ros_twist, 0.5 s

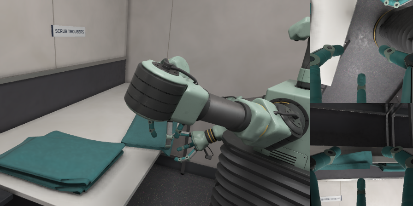R 426 84 803, 72 42 -55, -20 89 42, 83, tips 0 -50 146, 43 25 146, -43 25 146. L 346 274 951, 7 -9 -99, -28 -96 7, 72, tips 0 44 146, 38 -22 146, -38 -22 146. Base. Camera -71 840 1299, 62 -73 -31, -74 -67 8

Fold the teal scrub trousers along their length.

right_twist: {linear: {x: 0.030, y: 0.015, z: -0.041}, angular: {x: 0.01, y: 0.01, z: 0.00}}
right_gripper: {position: 0.097}
right_thumb: {thumb_x: 0.000, thumb_y: -0.011, thumb_z: 0.000}
right_index: {index_x: 0.012, index_y: 0.007, index_z: 0.000}
right_middle: {middle_x: -0.011, middle_y: 0.006, middle_z: 0.000}
left_twist: {linear: {x: 0.000, y: 0.000, z: 0.000}, angular: {x: 0.00, y: 0.00, z: 0.00}}
left_gripper: {position: 0.073}
left_thumb: {thumb_x: 0.000, thumb_y: 0.000, thumb_z: 0.000}
left_index: {index_x: 0.000, index_y: 0.000, index_z: 0.000}
left_middle: {middle_x: 0.000, middle_y: 0.000, middle_z: 0.000}
cmd_vel: {linear: {x: 0.000, y: 0.000}, angular: {z: 0.000}}
